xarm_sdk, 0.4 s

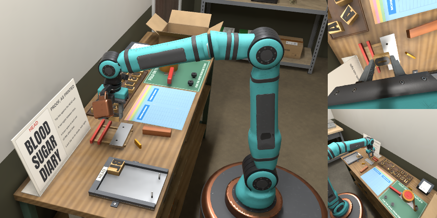R 675 -137 104, 0 -1 -100, -92 39 0, 44. Camera 662 1046 942, -13 -81 -57, -99 14 2
arm.set_servo_cartesian([675.3, -137.4, 104.4, 180.0, -0.5, -113.1])
arm.set_gripper_position(340)

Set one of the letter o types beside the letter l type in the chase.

arm.set_servo_cartesian([687.9, -6.1, 102.7, 179.9, 0.0, -113.0])
arm.set_gripper_position(255)
